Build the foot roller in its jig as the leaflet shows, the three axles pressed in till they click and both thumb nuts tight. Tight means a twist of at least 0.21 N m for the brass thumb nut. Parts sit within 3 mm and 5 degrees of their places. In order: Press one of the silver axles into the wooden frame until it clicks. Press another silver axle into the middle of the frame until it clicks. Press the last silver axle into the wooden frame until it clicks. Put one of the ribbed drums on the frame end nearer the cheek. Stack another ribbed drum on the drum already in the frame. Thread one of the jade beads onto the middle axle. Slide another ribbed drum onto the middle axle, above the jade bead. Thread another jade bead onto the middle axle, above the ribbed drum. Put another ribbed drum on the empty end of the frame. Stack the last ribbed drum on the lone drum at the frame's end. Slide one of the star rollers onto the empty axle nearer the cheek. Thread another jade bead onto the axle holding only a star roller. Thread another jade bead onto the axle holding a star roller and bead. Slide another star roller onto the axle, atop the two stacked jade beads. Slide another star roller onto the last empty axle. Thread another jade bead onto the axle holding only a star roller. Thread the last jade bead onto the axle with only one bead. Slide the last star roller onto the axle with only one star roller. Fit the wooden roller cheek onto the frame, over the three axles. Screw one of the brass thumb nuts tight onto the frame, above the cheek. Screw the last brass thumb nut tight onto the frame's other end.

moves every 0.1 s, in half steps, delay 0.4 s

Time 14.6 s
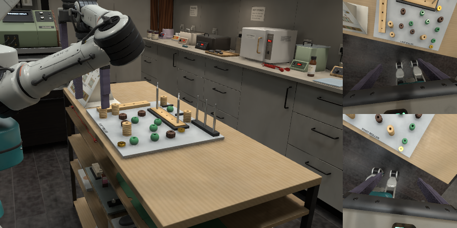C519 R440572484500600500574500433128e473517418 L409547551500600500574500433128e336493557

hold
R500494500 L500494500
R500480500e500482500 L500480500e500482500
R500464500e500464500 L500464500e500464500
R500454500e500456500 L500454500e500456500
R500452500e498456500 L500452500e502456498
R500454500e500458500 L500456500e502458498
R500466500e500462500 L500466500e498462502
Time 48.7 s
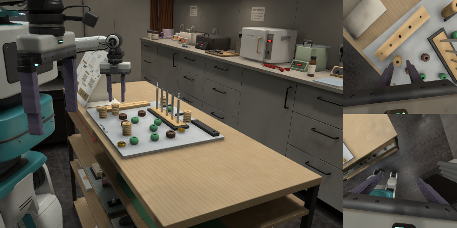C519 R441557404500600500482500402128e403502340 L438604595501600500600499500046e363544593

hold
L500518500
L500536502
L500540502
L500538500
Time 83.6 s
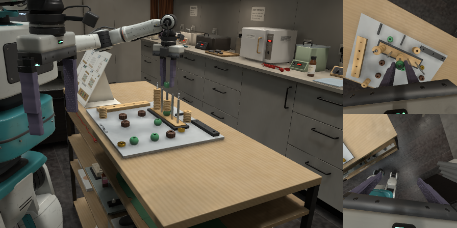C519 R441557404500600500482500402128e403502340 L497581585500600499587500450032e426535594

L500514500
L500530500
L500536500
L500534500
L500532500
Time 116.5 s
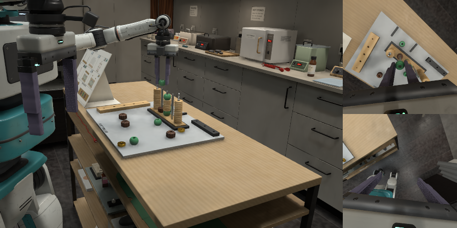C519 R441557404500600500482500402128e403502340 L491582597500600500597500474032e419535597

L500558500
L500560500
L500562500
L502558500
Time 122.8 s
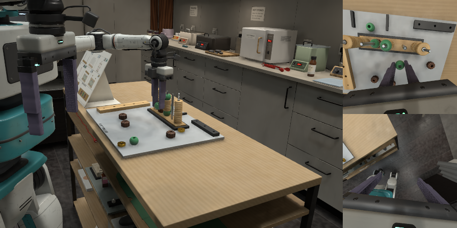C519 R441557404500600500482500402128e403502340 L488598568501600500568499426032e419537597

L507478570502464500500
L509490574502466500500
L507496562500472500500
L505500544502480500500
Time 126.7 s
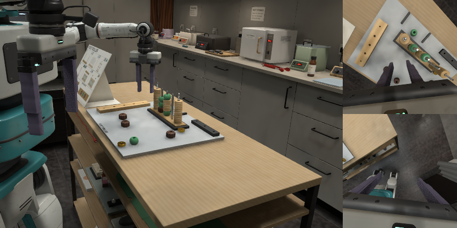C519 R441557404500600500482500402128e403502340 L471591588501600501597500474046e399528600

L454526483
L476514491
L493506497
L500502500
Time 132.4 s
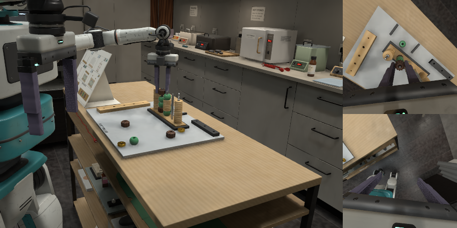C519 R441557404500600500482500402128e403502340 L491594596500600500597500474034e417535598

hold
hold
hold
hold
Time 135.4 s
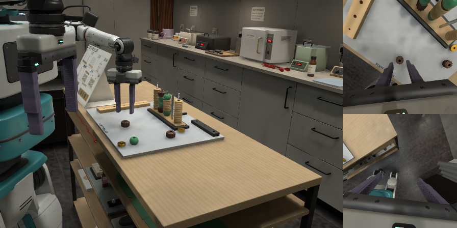C519 R441557404500600500482500402128e403502340 L454604557500600500597500474046e393527600

L500544502
L498554502
L500554500
L500540498
L500520500
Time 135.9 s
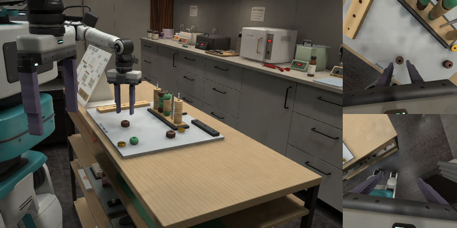C519 R441557404500600500482500402128e403502340 L454607557500600500597500474046e394526600

L500508500
L500502500
hold
L500500500500500500460
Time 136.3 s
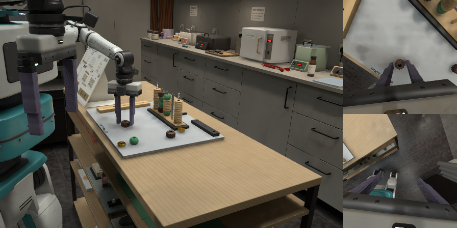C519 R441557404500600500482500402128e403502340 L454617558500600500597500474046e397527600

L500500500500500500460
L500500500500500500460
hold
L500500500500500500465
hold
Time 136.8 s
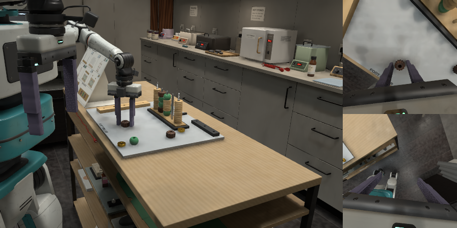C519 R441557404500600500482500402128e403502340 L454618558500600500597500474046e397527600

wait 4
L504476501
L513450503
L537436513
L562436522
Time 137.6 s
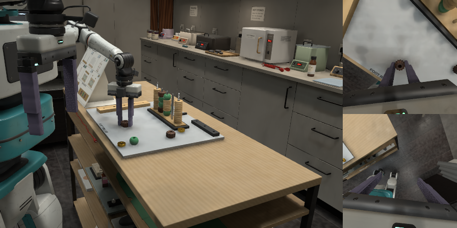C519 R441557404500600500482500402128e403502340 L454618558500600500597500474034e397527600

L579438524
L583442525
L583444525
L583444525
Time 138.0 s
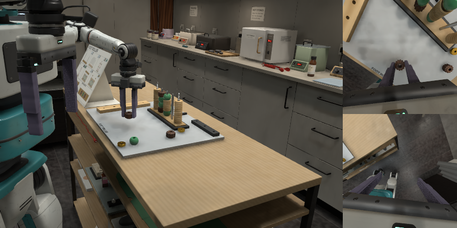C519 R441557404500600500482500402128e403502340 L462605560500600500597500474034e399528600

L585444525
L585444527
L583444527
L579450526
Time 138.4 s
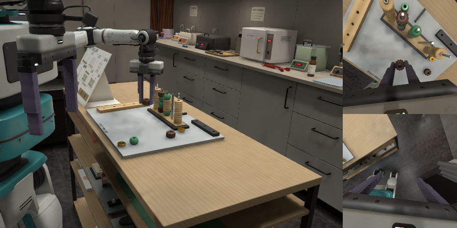C519 R441557404500600500482500402128e403502340 L480592566500600499597500474034e413534599

L559480518
L537508513
L518514508
L505508503
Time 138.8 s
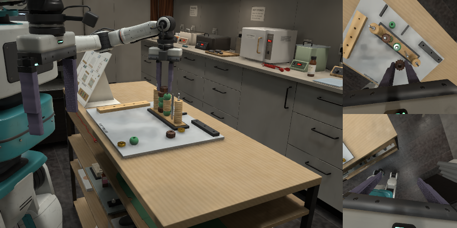C519 R441557404500600500482500402128e403502340 L496581571499600499597500474034e426537594

hold
hold
hold
L500516500
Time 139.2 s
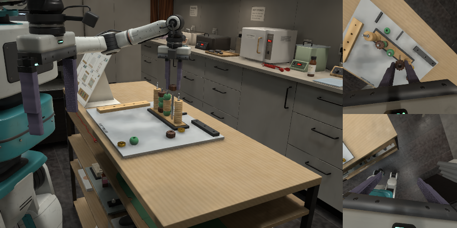C519 R441557404500600500482500402128e403502340 L503582573500600500597500474034e434538590

L500534500
L500546500
L500552500
L500556500
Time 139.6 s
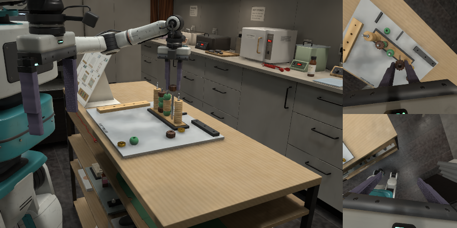C519 R441557404500600500482500402128e403502340 L503582573500600500597500474034e434538590

L500558500
L500560500
L500560500
L500560500
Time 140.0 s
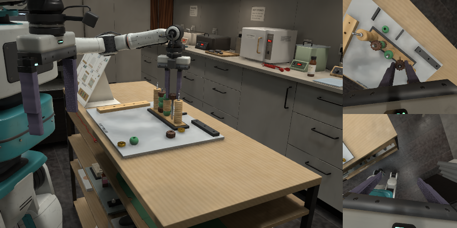C519 R441557404500600500482500402128e403502340 L503594573500600500597500474034e432540591

L500558500
L500540500
L500520500500500500510
L500508500500500500509
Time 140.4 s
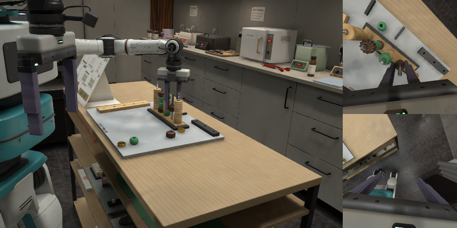C519 R441557404500600500482500402128e403502340 L503606573500600500597500474034e431542592

hold
hold
hold
hold
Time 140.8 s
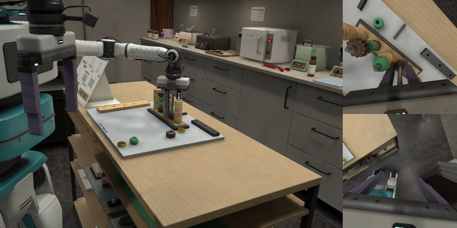C519 R441557404500600500482500402128e403502340 L503614573500600500597500474034e430544592

hold
L500500500
hold
hold
L500474500
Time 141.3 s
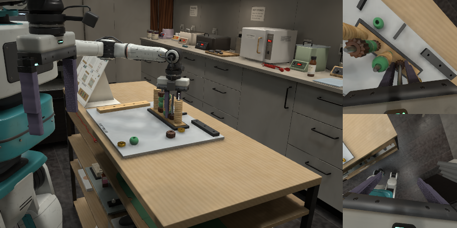C519 R441557404500600500482500402128e403502340 L503614573500600500597500474043e430544592

L500444500
L500418500
L500404498
L500396498e512474498
L497400495e513478493
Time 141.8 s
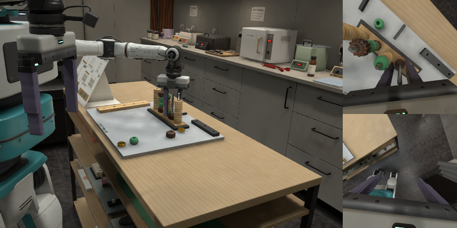C519 R441557404500600500482500402128e403502340 L503608573500600500597500474043e430543592

L482422471500504500500e509488496
L465458442500508502500e500494500
L454496426500510502500e489498506
L450526419500510500500
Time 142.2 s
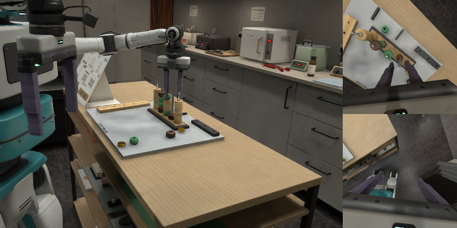C519 R441557404500600500482500402128e403502340 L503589573500600500597500474043e432539591

L449542415500510500500
L449544415498512502500
L449542413498512502500
L449542413498510500500
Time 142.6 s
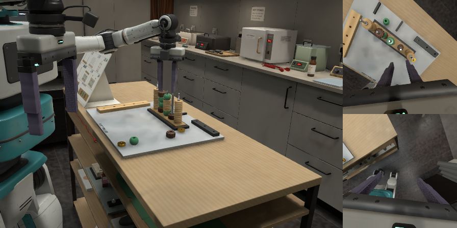C519 R441557404500600500482500402128e403502340 L494583558501600501595500468043e431538592

L449542413498510500500
L447542415498512502500
L449540415498512502500
L452538418498510500500
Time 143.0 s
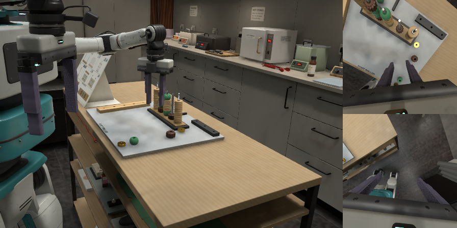C519 R441557404500600500482500402128e403502340 L485591541501600501592500461043e431539592

L460532435498508500500
L472522453498506500500
L484512475
L494506493
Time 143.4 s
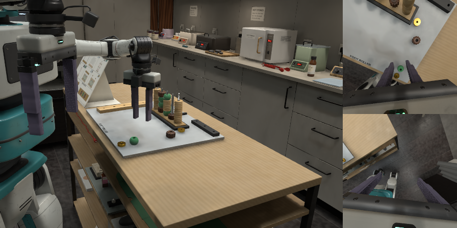C519 R441557404500600500482500402128e403502340 L472601521501600501588500453043e439545587

hold
hold
L500500500
hold
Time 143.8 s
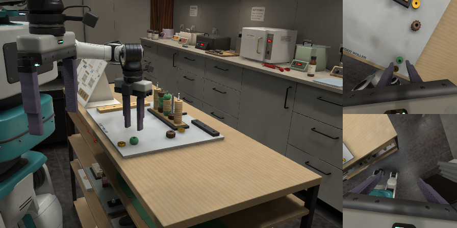C519 R441557404500600500482500402128e403502340 L468604514501600500587500450043e442548584

hold
L500522500e496500503
L500544502e494508501
L500554502e492516502
L500554500e494514501
L500540500
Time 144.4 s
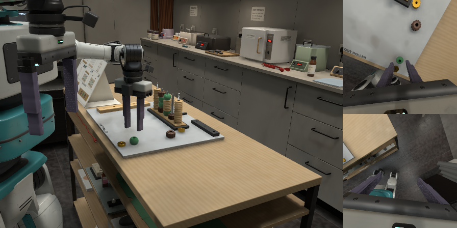C519 R441557404500600500482500402128e403502340 L468605514501600500587500450043e442548584

L502522500
hold
hold
L500500500500500500460
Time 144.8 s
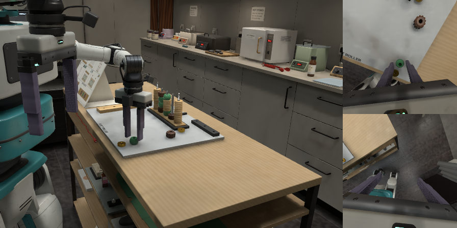C519 R441557404500600500482500402128e403502340 L468616515500600500587500450043e441551584

L500500500500500500460
L500500500500500500460
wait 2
L500500500500500500490
L500500500500500500490
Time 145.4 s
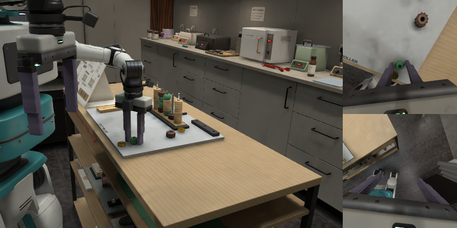C519 R441557404500600500482500402128e403502340 L468618514500600500587500450043e441551584

L500500500500500500490
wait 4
L501476504
L507450513
L522436536500496500500
L535434558500492502500
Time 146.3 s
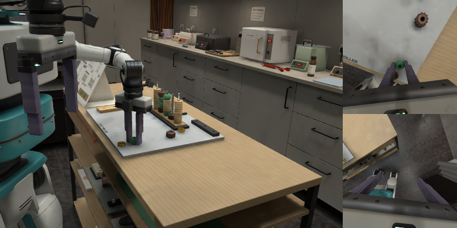C519 R441557404500600500482500402128e403502340 L468618514500600500587500450032e441551584

L542436571500490502500
L545440576500490500500
L547442576500490500500
L547442576502488500500
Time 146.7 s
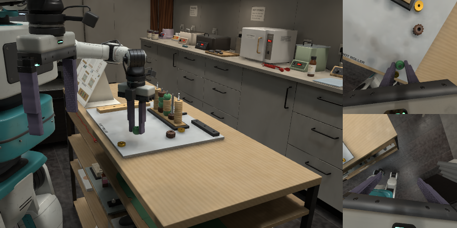C519 R441557404500600500482500402128e403502340 L472607520500600500588500452032e439547586

L547444578502488500500
L548450580502490500500
L550458583502490500500
L553468587502488498500
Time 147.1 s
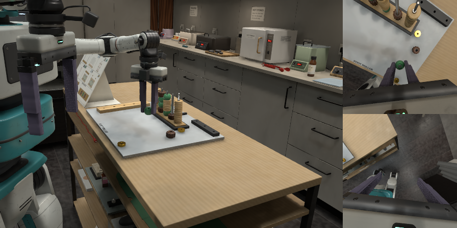C519 R441557404500600500482500402128e403502340 L481594536500600499591500459032e432541591

L553482589502490498500
L551492585502490500500
L543498571502492500500
L531502551504494499500
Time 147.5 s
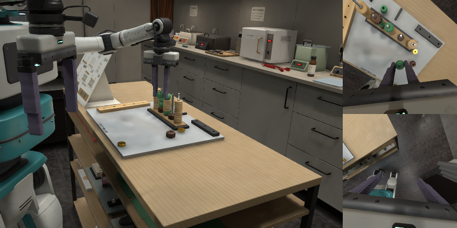C519 R441557404500600500482500402128e403502340 L493583557500600499595500468032e431538592

L518502527
hold
L502502500
hold
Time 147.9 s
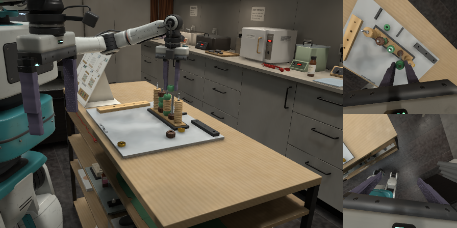C519 R441557404500600500482500402128e403502340 L502581571499600499596500473032e433538591

L500502500
hold
hold
L500516500
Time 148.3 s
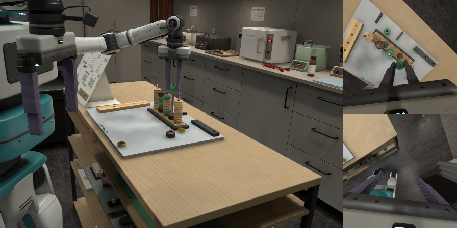C519 R441557404500600500482500402128e403502340 L503582573500600500597500474032e434538590

L498532500
L498544500
L500552500
L500558500
L500560500
